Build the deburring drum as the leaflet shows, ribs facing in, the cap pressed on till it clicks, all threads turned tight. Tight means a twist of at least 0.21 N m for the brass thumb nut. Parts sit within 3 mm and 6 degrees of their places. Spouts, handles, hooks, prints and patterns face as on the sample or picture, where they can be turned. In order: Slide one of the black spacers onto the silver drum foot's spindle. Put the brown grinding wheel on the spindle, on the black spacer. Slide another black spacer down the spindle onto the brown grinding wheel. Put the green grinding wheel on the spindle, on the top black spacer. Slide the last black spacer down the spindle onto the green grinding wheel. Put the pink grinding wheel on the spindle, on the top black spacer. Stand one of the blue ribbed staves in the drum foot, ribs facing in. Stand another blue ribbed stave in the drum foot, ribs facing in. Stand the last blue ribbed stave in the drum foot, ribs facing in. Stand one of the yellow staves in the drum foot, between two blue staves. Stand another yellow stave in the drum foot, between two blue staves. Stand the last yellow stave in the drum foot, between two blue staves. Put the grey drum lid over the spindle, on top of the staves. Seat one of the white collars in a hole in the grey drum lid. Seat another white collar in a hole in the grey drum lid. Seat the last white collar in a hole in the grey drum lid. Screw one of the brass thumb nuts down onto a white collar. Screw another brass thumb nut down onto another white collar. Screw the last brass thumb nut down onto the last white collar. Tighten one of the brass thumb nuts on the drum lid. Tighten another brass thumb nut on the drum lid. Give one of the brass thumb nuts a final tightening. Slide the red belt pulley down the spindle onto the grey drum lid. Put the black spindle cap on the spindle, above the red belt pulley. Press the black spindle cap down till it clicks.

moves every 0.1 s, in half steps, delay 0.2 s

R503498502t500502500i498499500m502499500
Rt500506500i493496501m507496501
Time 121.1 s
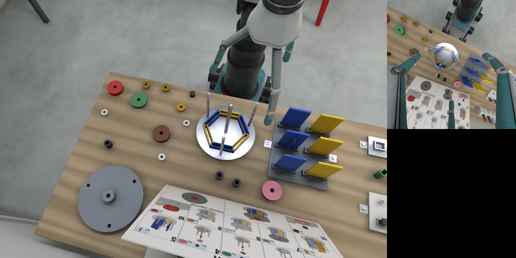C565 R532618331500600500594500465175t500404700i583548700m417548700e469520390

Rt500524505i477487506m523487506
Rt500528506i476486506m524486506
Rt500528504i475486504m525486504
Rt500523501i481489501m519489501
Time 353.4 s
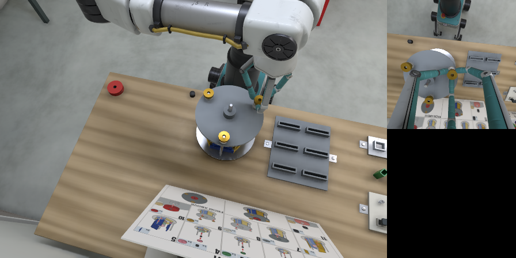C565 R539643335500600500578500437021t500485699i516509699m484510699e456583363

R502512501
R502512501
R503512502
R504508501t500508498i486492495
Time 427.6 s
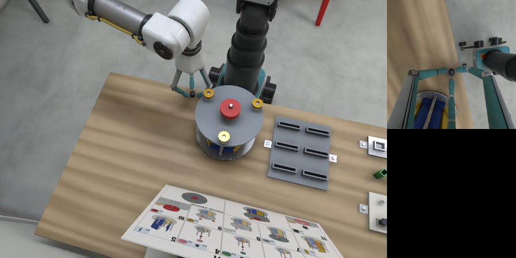C565 R496679364500600500586500552027t500481699i517510700m482511699e417599403

Rt500505500i496497500m504498500
Rt500505500i496497500m504497500
Rt500501499i498499499m501499499
Rt500505498i493496497m506496497
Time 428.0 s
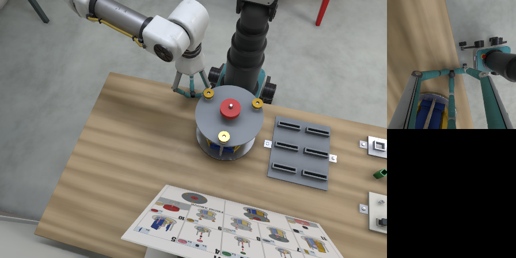C565 R496681364500600500586500552016t500488700i512507700m486509699e417600404

Rt500509496i488493494m512493495
Rt500511496i486492494m514492495
hold
hold
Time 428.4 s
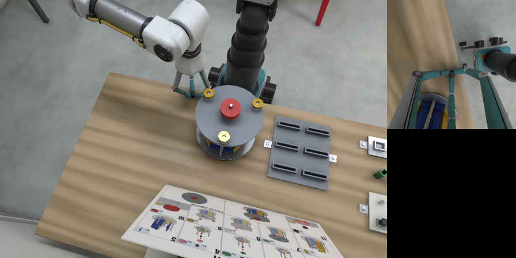C565 R495681364500600500586500552013t500489699i511506699m487508699e417600404

R503484502
R503466502e494476505
R503430500
R503400500
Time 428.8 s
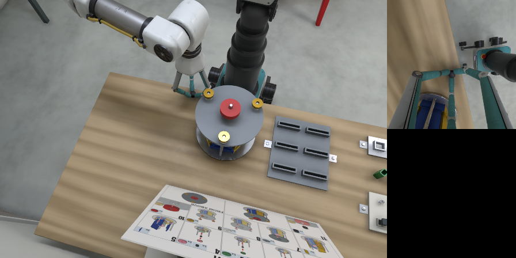C565 R496680364500600500586500552013t500489699i511506699m487508699e417600404

R510374493
R516362485
R534358460
R550360437
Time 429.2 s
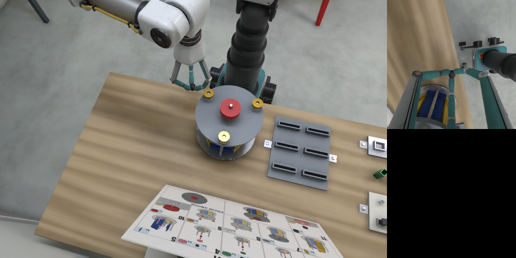C565 R496667364500600499586501552013t500489699i511506699m487508699e417593403

R565366416e562428414
R575374403e572428411
R581388395
R585408393
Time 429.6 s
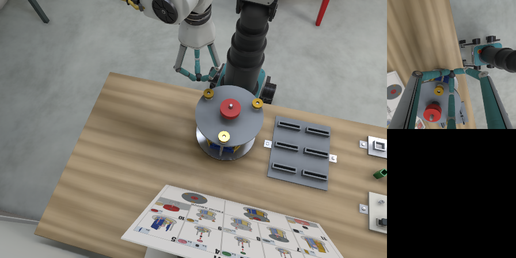C565 R502645355500600500586500552013t500489699i511506699m487508699e423582393

R580454400
R569500412
R548530436
R530538462
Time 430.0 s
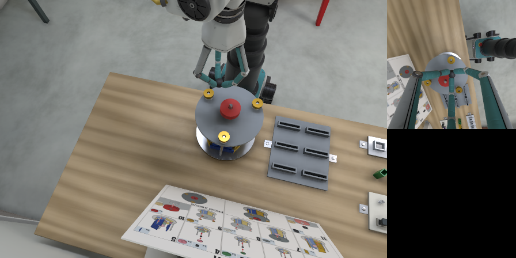C565 R515629338500600500586500552013t500489699i511506699m487508699e438572378

R513526485
hold
hold
hold
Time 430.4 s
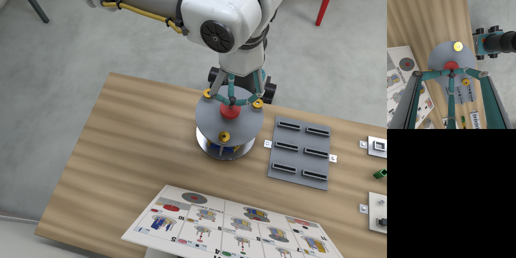C565 R521634330500600500586500552013t500489699i511506699m487508699e444575372

Rt500509497i486493495m514493495
hold
R502500501
R502504501
R502506501
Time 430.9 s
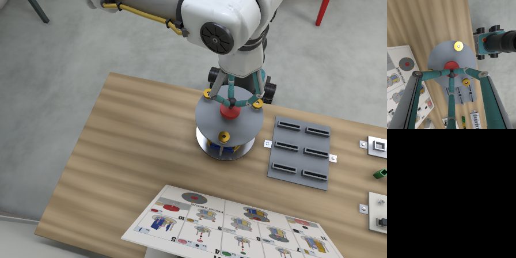C565 R521635330500600500586500552013t500489699i511506699m487508699e444575372

R502508501
R502510501
R503512502
R503514502
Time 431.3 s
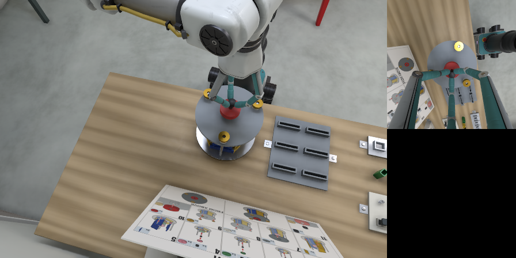C565 R520636330500600500586500552013t500489699i511506699m487508699e444575372

R503514502
R502514501
R502510501
hold
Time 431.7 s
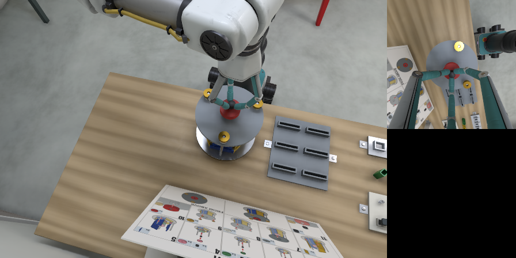C565 R521639330500600500586500552013t500489699i511506699m487508699e444577372

hold
Rt500511496i483492493m517491493
Rt500514495i480490492m520490492
R503502502m521489492
R503506502i479489491
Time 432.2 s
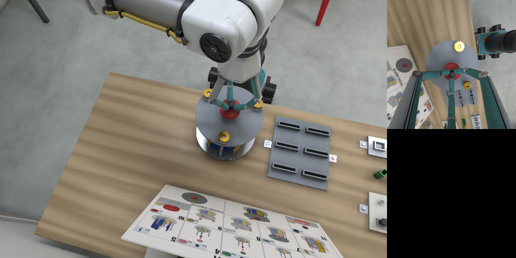C565 R520639330500600499586500552012t500490698i511506699m487508699e443577372

R503508502
R503510502
R502512501
R502514501
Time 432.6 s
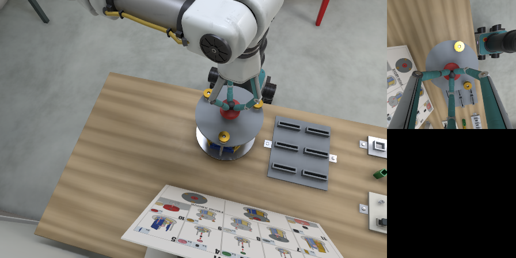C565 R520640330500600499586500552012t500490698i511506699m488507698e443577372

R503516500
hold
hold
Ri481489493m519492493
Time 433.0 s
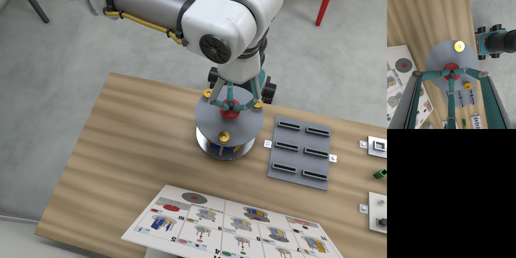C565 R520640330500600499586500552011t500490698i511506698m488507698e443578372

R502510501t500506498i491495497m509496497
R503504502t500499500i499500500m500500501
R503502502i501500500m499500500
R504498501t500499500i501501500m499501500
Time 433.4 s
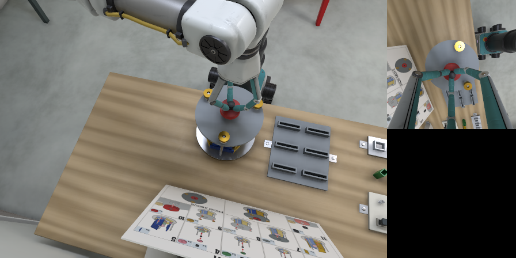C565 R521640330500600499586500552012t500490698i511507699m488507698e443578372

Rt500498500i502501500m499501500
R504496501t500497500i503502500m498502500
Rt500493500i504502500m495503500
Rt500494501m497502501
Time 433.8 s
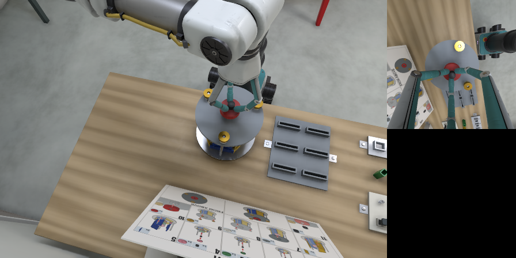C565 R521641330500600500586500552017t500487698i513508699m486508699e444578372

R502496501t500496501i502501501
Ri501501501
Rt500499500
hold
R503490502t500503500i496497499m504498499
R506478502t500507498i491494497m509495497
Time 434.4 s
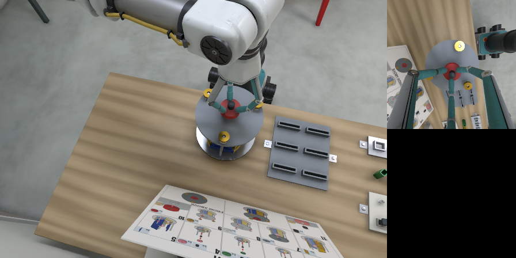C565 R521640330500600500586500552028t500479699i518511700m482510700e444578372

R506466502t500501499i498498499m502499499
R506460502t500497501i504502501m496502501
R503466502i505504502m495503502
Rt500499501i502502501m498502501
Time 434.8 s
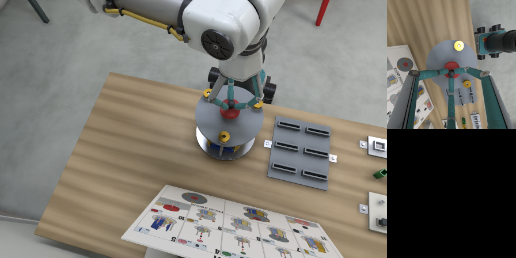C565 R521637330500600499586500552019t500483698i514507698m486507698e444576372

hold
hold
hold
Rt500503500i497498500m502498500
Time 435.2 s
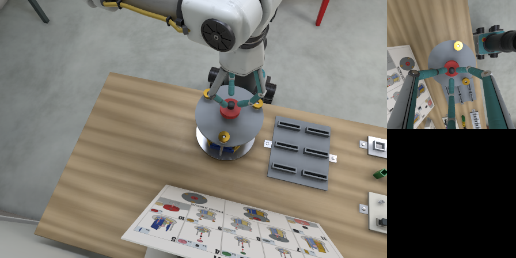C565 R521634330500600500586500552026t500481700i517510700m483510699e444574372

Rt500505500i495497500m504497500
Rt500505500m504497500
Rt500505500i495497500m504498500
Rt500505500i495497500m504498500
Rt500505500i495497500m504498500
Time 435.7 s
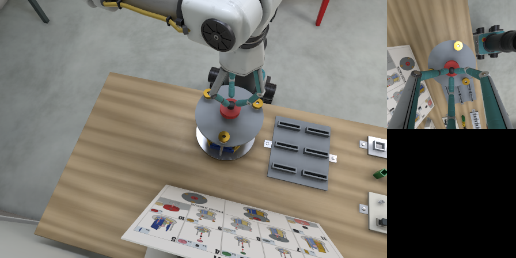C565 R521634330500600500586500552015t500486700i512507700m487507699e444574372

Rt500505500i495497500m504498500
Rt500505500i495497500m504498500
Rt500505500i496497500m504498500
Rt500504500m504497500
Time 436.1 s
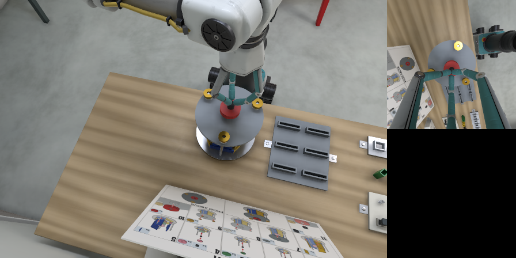C565 R521634330500600500586500552002t500493700i506503700m492504699e444574372

Rt500503499i496497498m503498499
R504500501t500507497i491495496m507496497
hold
R504502501i492495497
R502502501t500506498
R502502501
